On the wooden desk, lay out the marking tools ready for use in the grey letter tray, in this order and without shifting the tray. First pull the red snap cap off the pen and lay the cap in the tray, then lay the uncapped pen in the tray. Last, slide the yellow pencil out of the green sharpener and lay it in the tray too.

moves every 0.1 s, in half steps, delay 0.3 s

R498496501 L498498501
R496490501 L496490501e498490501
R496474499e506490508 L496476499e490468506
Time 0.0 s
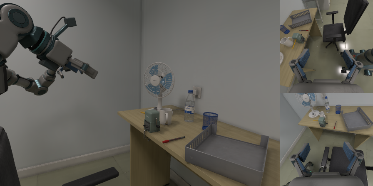C510 R458507385552551568573513433096e407539300 L404516491555557439419520446096e322543545

R494458498501500498500e509478513 L496458499501500498500e486448507
R494446500e510462511 L496446501e488440505
R496442501e511452507 L496442501e493438502
R498448501e507454506 L498450501e491444502
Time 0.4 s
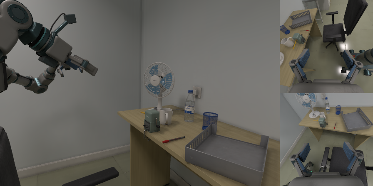C510 R458503385553551568574513434096e407538301 L404513491555557439419520446096e321540545

R499458502e503460505 L498458501e489448501
R498466501e500470506 L498468501e488456499
R498480501e498486508 L498482501e488470499
R498492501500500500500e498498506
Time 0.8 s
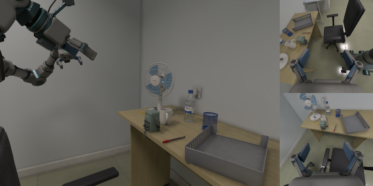C510 R457492385553551568574513433096e409529303 L404502491555557439419520446096e319526546

hold
hold
hold
R501498498498500499500 L502500499502502501500
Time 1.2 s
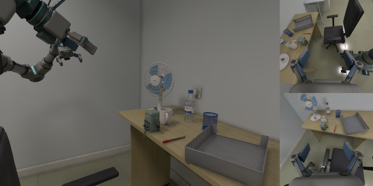C510 R457490385553551568574513434096e409526304 L404499491555557439419520446096e317520546

R507502496496500501493 L509506496504504499492
R518508494493500504500 L525514492511508497500
R526516494488500505484 L538522489516514494484
R532528496486498507500 L553530481521518491500
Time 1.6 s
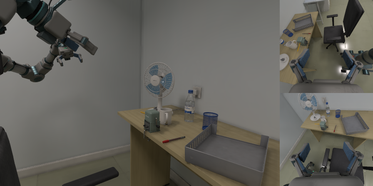C510 R458490385553552568574512433096e409526304 L405500491554557439418521447096e317520546

R531542500482498508489 L563532473525520490492
R525556508480498507500 L571530465527520491500
R514564516480500507491 L575526459527520491491
R502568523482500506500 L577522452527520491500
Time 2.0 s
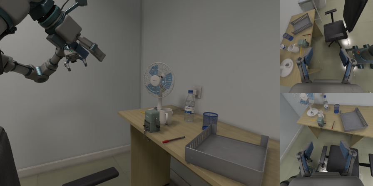C510 R464494384550559564573510433080e409522302 L413505488551561440415529457080e326520543

R495566528484500506494 L578518448527520491491
R489562528486498505500 L579514444525518490500
R487556528489498503497 L579510442523518490494
R485546527491498504500 L572506444521516491500
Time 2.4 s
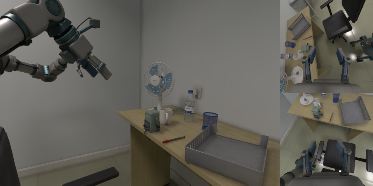C510 R468510388546571554573504432061e410516301 L431512478545571446411542481061e344518536

R484538523493500502500 L565502449518514492497
R485528519496500501500 L552500458516510494500
R487522517498498501500 L538498464512508493500
R491514512498498501500 L524496477508504494500
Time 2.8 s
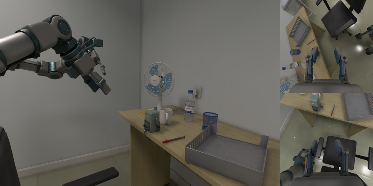C510 R467522393543577547574501433054e412513301 L448515466543577452413548500048e361512525

R492506506498500501497 L514496487505502497500
R493500504 L505496495
hold
hold
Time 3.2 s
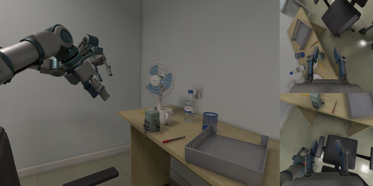C510 R465528396541579546574500433054e413514303 L457515459543579457414551509047e369508517

R498496499
hold
hold
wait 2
R496496501 L496496501
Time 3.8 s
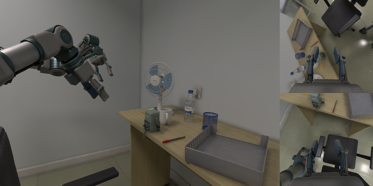C510 R465528396541579545574500433051e414515303 L457515459543580457414551509047e370507516

R494494500 L493494502
hold
R496494501
L496496499
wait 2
B505503500
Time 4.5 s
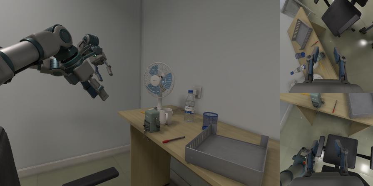C510 R465527396541579545574500433051e414515303 L457515459543579457414551509047e370507516

B514508499
B526515497
L501502513498500499500 B536521496
B545527496
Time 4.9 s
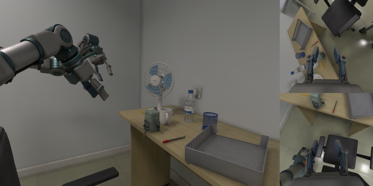C510 R465527396541579546574500433051e414515304 L457514459543580457415551510047e370507517

B551530496
B555531495
B555531495
B551529496
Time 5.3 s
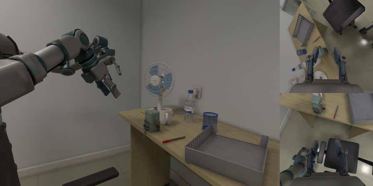C510 R475527412542579545573500432051e422515318 L468515475542579456415551510047e379507532

L498496493 B545525496
B538520497
B528515498
B515509499
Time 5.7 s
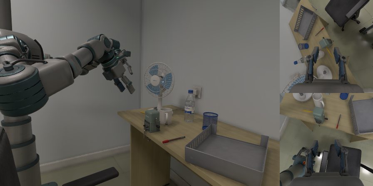C510 R488527434542579544572500431051e434515339 L482515497542579455415551511047e394507554

B508503497
B513498490
B526494480
B540492470
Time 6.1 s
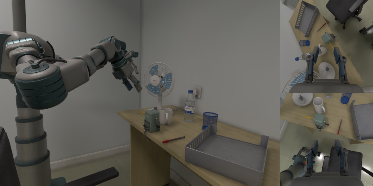C510 R494527443542579544572500430051e440514350 L488515506541579455415551512047e403507564

B550490462
B556488458
B556488458
B551489461
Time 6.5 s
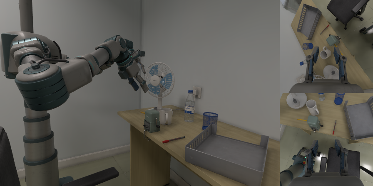C510 R504527436546579541567500426051e444515348 L503515499539579453416551518047e419507565

B541491468
B528494479
B513498490
hold
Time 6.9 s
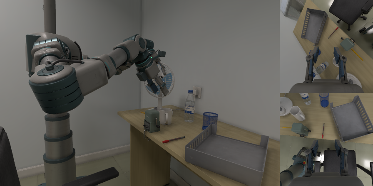C510 R524528424550579535558500418051e452514344 L530515487532579448419551528047e453507562

hold
hold
hold
hold
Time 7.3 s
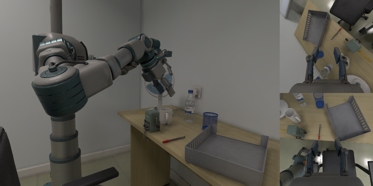C510 R527527420551579534555500417051e455514343 L534515483531579448419551530047e464507561

hold
hold
hold
hold
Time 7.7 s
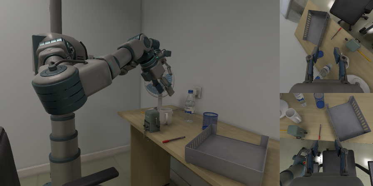C510 R527527421551579534555500417051e455515343 L535515484531579447419551530047e464507561

R498506508
R500520515500502500497
R504542526499502502500
R506562534497504503496
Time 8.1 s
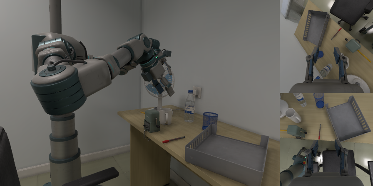C510 R527527421551579534555500417051e455515343 L534515484531579448419551530047e464507561

R507578545497506503500
R509588552497506503497
R509594554497506503500
R509596552498506501497
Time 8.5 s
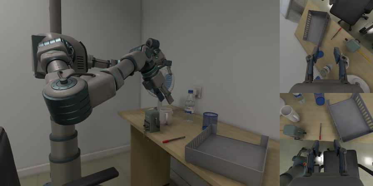C510 R528539426550580532553500415046e458521347 L534515484531579448419551530047e464507561

R509594552499506502500
R510594550499504504497
R508590541497504503500
R504580532498504501497
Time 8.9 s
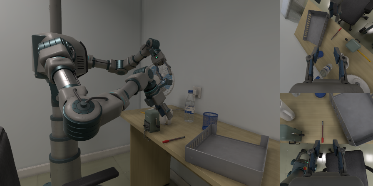C510 R531560437549582528550500413039e461536358 L534515484531579448419551530047e464507561

R499566518
R498550508
R498534499
R498520499
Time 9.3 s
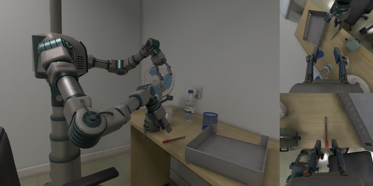C510 R533579445548584526547500412033e461547368 L534515484531579448419551530047e464507561

hold
hold
hold
hold
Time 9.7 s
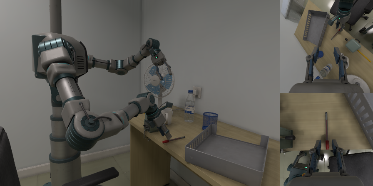C510 R533586446548584526547500412033e458550369 L534515484531579448419551530047e464507561

hold
hold
R498496499
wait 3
R498498501
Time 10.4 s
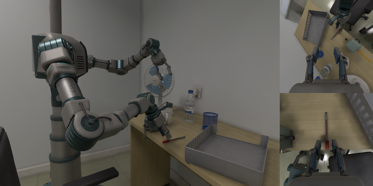C510 R533586445548584526547500412033e458550369 L534515484531579447419551530047e464507561

R499500502
R499502502500502500500
R502504501
R500504500
R498504499
R498504501
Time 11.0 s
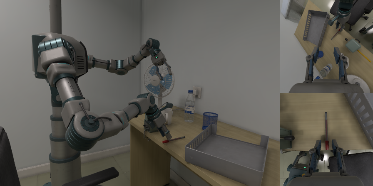C510 R533587446548584525547500412033e458550369 L534515484531579447419551530047e464507561

R498506501
R498504501
R498504501
R498504501
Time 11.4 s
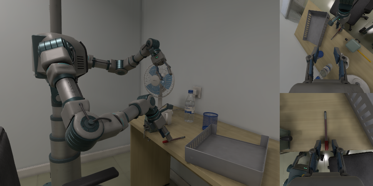C510 R534589445548584525547500411033e458550370 L534515484531579447419551530047e464507561

R498506501
R498506501
R498504501
R498504501
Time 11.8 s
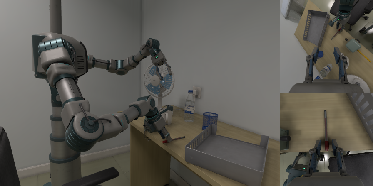C510 R534590445548584525547500412033e458551370 L534515484531579447419551530047e464507561

R498504501
R498496501
hold
hold
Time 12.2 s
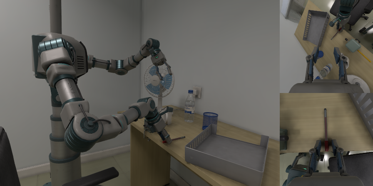C510 R534592445548584525547500411033e457551370 L534515484531579447419551530047e464507561

hold
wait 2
R498496499500500500467
hold
R498498501
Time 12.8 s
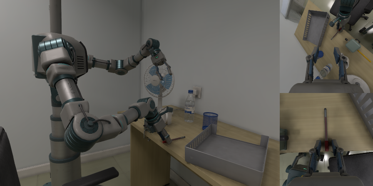C510 R534592445548584525547500411033e457551370 L534515484531579447419551530047e464507561

hold
hold
hold
R498486501 L498498501
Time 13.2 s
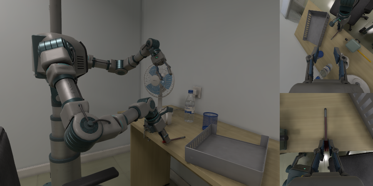C510 R534592445548584525547500411013e457551370 L534515484531579447419551530047e464507561

R498472499 L498502499
R502450499500494500500 L502514494501500498500
R507438496500486500500 L507528489
R514440493500474500500 L513550481501498496500
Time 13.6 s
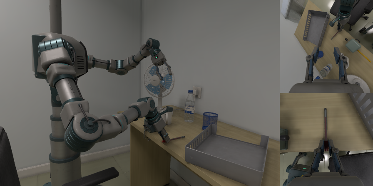C510 R534591445548584525547500412013e457551370 L534515484531579447419551530047e464507561

R517450492500466500500 L520572472502498492500
R519460490500462500500 L524588465502498492500
R520466489500462500500 L525594461502498492500
R517468490500462500500 L527596461503496490500
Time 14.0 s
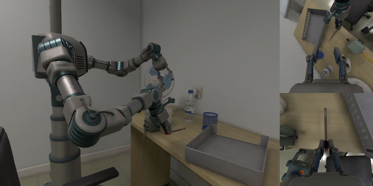C510 R535581444545584530555500417013e461546367 L536522481532579448420552530047e464510559

R517470490500462500500 L527598461503496490500
R517472490500462500500 L526596463503498490500
R515474491500466500500 L527590466502498492500
R512476493500472500500 L528576472500498494500
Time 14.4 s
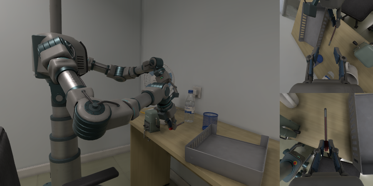C510 R540572442534584542578500438013e465538363 L543544472538578450423556529047e464519552

R510480494500478500500 L528560480
R505486497500484500500 L524546488501498496500
R502490499500490500500 L518532492
L514520495
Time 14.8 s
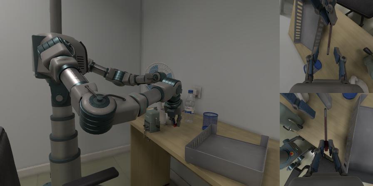C510 R544568440524584549590500456013e470534363 L549561465541577451425559529047e464525542

R498494501 L507510498
L502502501
hold
hold
